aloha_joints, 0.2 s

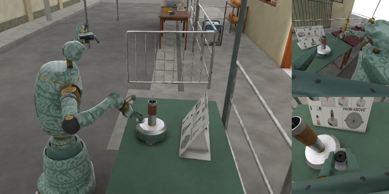R joints 115 97 -94 134 -139 68 28, 502 -402 230, 75 0 -66, 0 -100 0, 27. L joints 39 83 40 123 -50 84 142, 292 248 533, 24 -94 -24, -97 -24 -2, 110. Torso joints 208. Base. Camera 157 -1676 1048, 25 85 -46, 96 -28 0
[0.678, 1.456, 0.697, 2.139, -0.864, 1.468, 2.473, 1.00, 2.001, 1.685, -1.648, 2.347, -2.420, 1.191, 0.483, 0.24, 0.208, 0.000, 0.000, 0.000]

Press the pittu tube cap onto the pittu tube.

[0.678, 1.456, 0.697, 2.138, -0.865, 1.469, 2.472, 1.00, 2.039, 1.521, -1.566, 2.286, -2.417, 1.341, 0.491, 0.00, 0.208, 0.000, 0.000, 0.000]
